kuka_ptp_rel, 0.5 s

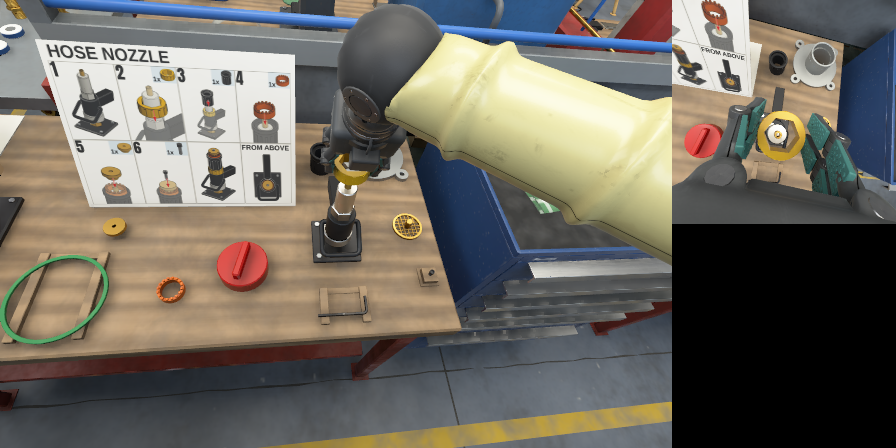R joints 155 59 34 112 -85 -69 -124, 727 -434 247, 43 -13 -89, -26 -96 2, 57. Torso joints 553. Camera 402 -285 599, 50 -22 -84, -24 -96 11

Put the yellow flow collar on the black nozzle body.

PTP_REL {A1 -1.47, A2 0.47, A3 -1.91, A4 1.90, A5 -2.15, A6 2.40, A7 2.03}
GRIP(46.7)
